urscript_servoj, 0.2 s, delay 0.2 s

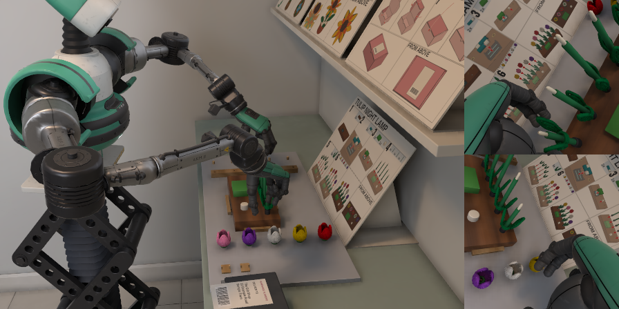R joints 75 67 -77 111 89 -52 -12, 472 -188 155, 0 0 -100, 62 79 0, 47, tips 15 16 125, 24 77 125, 6 78 126, -10 40 66, -21 39 59. L joints 87 64 -98 125 46 -58 52, 460 167 130, 6 9 -99, -94 35 -2, 36, tips 15 -19 124, 24 -71 126, 6 -70 125, -10 -42 58, -22 -41 52. Torso joints 319. Base. Camera 456 -1187 723, -5 91 -40, 100 4 -2
servoj([1.3027, 1.1774, -1.3445, 1.9355, 1.5538, -0.9142, -0.2057]) # right
rq_move(130) # right
set_thumb([0.015, 0.016, 0.125]) # right
set_index([0.024, 0.077, 0.125]) # right
set_middle([0.006, 0.078, 0.126]) # right
set_ring([-0.010, 0.040, 0.066]) # right
set_little([-0.021, 0.039, 0.059]) # right
servoj([1.5223, 1.1202, -1.7070, 2.1871, 0.8056, -1.0153, 0.9061]) # left
rq_move(158) # left
set_thumb([0.015, -0.019, 0.124]) # left
set_index([0.024, -0.071, 0.126]) # left
set_middle([0.006, -0.070, 0.125]) # left
set_ring([-0.010, -0.042, 0.058]) # left
set_little([-0.022, -0.041, 0.052]) # left
set_torso([0.319])
set_base([0.000, 0.000, 0.0000])

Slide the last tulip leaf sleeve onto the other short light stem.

servoj([1.3042, 1.1782, -1.3435, 1.9369, 1.5545, -0.9158, -0.2049]) # right
set_thumb([0.016, 0.015, 0.125]) # right
set_middle([0.006, 0.079, 0.125]) # right
set_little([-0.021, 0.040, 0.058]) # right
servoj([1.5017, 1.1050, -1.7663, 2.1646, 0.7268, -0.9684, 0.9554]) # left
rq_move(199) # left
set_thumb([0.016, -0.027, 0.123]) # left
set_index([0.024, -0.066, 0.125]) # left
set_middle([0.006, -0.067, 0.124]) # left
set_little([-0.021, -0.041, 0.052]) # left
